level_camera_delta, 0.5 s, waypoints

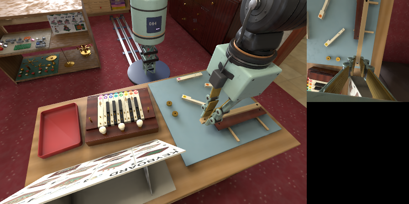R 203 415 270, -1 100 0, 31 1 -95, 17. Camera 1332, 2 78 62, 100 -2 0

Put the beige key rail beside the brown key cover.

R617539492500497499493
